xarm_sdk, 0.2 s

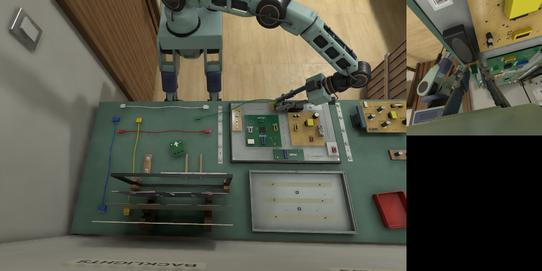R 344 420 62, -3 -68 -73, 100 -3 -2, 28. Base. Camera 808 148 880, -36 -6 -93, -3 100 -5
arm.set_servo_cartesian([343.7, 420.1, 61.9, -178.4, 42.8, 89.5])
arm.set_gripper_position(172)
base.move(0.0, 0.0, 0.0)

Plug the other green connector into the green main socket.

arm.set_servo_cartesian([344.3, 425.4, 68.4, -178.5, 42.8, 89.4])
base.move(0.1, -0.1, 0.0)
